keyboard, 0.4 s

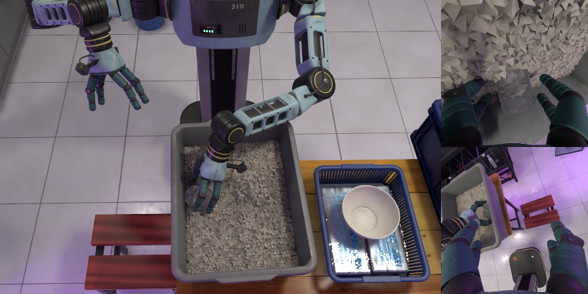R -254 791 580, 18 83 -53, -92 33 21, 112, tips 19 -66 131, 19 66 131, -19 66 131, -19 -66 131. L -55 1002 421, -33 82 -47, 16 -44 -88, 79, tips 19 48 131, 19 -48 131, -19 -48 131, -19 48 131. Camera 1921, 0 87 50, 100 0 0

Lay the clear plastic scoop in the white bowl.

R> x1 L> f1 x13 thumb 0 -8 0 index 0 9 0 middle 0 10 -1 ring 0 -9 0
